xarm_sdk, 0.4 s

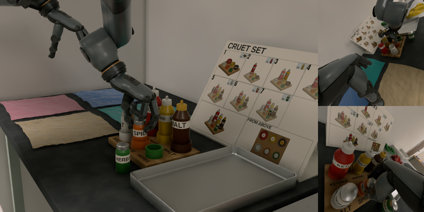R 539 -143 81, 1 0 -100, 67 -75 0, 28, tips 17 23 123, 25 68 124, 6 67 125, -14 42 57. L 474 171 224, 2 0 -100, -82 58 -1, 96, tips 17 13 122, 29 -106 123, 6 -107 125, -18 -107 121. Base. Camera 107 -919 390, 51 81 -28, 85 -53 1
right.set_servo_cartesian([539.4, -142.9, 80.9, 180.0, -0.4, 41.7])
right.set_gripper_position(251)
right.move_thumb(16.6, 22.6, 123.5)
right.move_index(25.4, 68.0, 124.4)
right.move_middle(5.6, 66.8, 124.8)
right.move_ring(-13.5, 42.3, 56.9)
left.set_servo_cartesian([473.6, 170.7, 224.4, -179.3, 0.7, -125.2])
left.set_gripper_position(850)
left.move_thumb(16.9, 12.7, 122.0)
left.move_index(29.1, -106.0, 123.5)
left.move_middle(5.6, -106.9, 124.6)
left.move_ring(-18.0, -107.0, 121.0)
base.move(0.0, 0.0, 0.0)

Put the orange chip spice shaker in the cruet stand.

right.set_servo_cartesian([539.5, -143.1, 81.3, 180.0, -0.4, 41.7])
right.set_gripper_position(287)
right.move_thumb(16.8, 19.9, 123.7)
right.move_index(25.5, 70.7, 124.9)
right.move_middle(5.6, 69.2, 125.0)
right.move_ring(-13.3, 41.6, 57.4)
base.move(0.2, 0.0, 0.0)
